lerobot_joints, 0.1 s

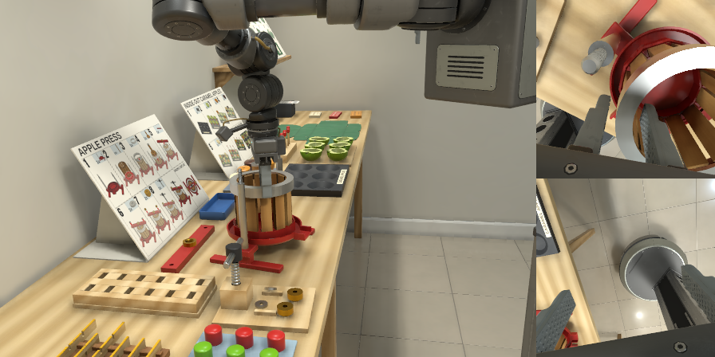R joints 136 35 -115 126 -71 32 -137, 419 -239 444, 0 0 -100, -70 -71 0, 110. L joints 95 57 -121 125 -66 -12 36, 386 367 164, 0 0 -100, 88 -47 0, 32. Torso joints 816. Base. Camera -499 947 511, 80 -53 -29, -56 -82 -5
{"right_j1.pos": 136.1, "right_j2.pos": 35.0, "right_j3.pos": -114.9, "right_j4.pos": 126.2, "right_j5.pos": -70.7, "right_j6.pos": 31.6, "right_j7.pos": -136.9, "right_grip.pos": 100, "left_j1.pos": 95.0, "left_j2.pos": 56.5, "left_j3.pos": -120.7, "left_j4.pos": 124.5, "left_j5.pos": -66.2, "left_j6.pos": -12.2, "left_j7.pos": 36.4, "left_grip.pos": 29, "t1.pos": 816.4, "forward.pos": 0.0, "left.pos": 0.0, "turn_left.pos": 0.0}

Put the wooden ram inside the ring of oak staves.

{"right_j1.pos": 136.2, "right_j2.pos": 35.2, "right_j3.pos": -114.9, "right_j4.pos": 126.4, "right_j5.pos": -70.7, "right_j6.pos": 31.6, "right_j7.pos": -136.8, "right_grip.pos": 100, "left_j1.pos": 98.3, "left_j2.pos": 57.1, "left_j3.pos": -119.6, "left_j4.pos": 126.8, "left_j5.pos": -69.0, "left_j6.pos": -9.6, "left_j7.pos": 38.5, "left_grip.pos": 29, "t1.pos": 816.5, "forward.pos": 0.0, "left.pos": 0.0, "turn_left.pos": 0.0}
